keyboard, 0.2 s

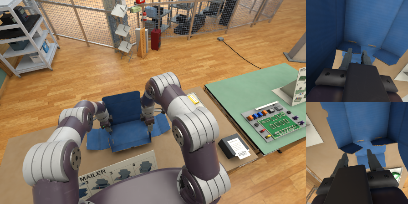R -27 777 457, 0 100 -3, -28 3 96, 59. L -289 820 465, -1 100 4, 27 4 -96, 32. Base. Camera 905, 0 77 64, 100 0 0

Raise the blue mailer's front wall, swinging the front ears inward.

R> a1 f15 s2
